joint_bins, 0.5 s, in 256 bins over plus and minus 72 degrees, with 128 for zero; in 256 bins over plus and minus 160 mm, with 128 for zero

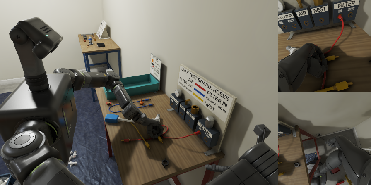R joints 90 50 -73 66 96 -87 56, 571 -304 1053, -30 62 -72, 74 -32 -59, 96, tips 15 -12 123, 21 106 124, 4 106 125, -13 107 122, -28 104 102. L joints 65 42 -91 116 18 -69 120, 478 84 851, 18 -42 -89, -93 -37 -2, 0, tips 19 -45 106, 18 -61 107, 7 -44 72, -10 -40 64, -21 -39 57. Torso joints 304. Base. Camera 258 -570 1549, 15 85 -51, 98 -18 0

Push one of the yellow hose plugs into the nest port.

128 128 128 128 128 128 128 255 128 128 128 128 128 128 128 128 128 128 128 128 128 128 128 128 128 128 128 128 128 128 1 128 128 128 128 128 128 128 128 124 128 128 125 128 127 126 128 128 128 128
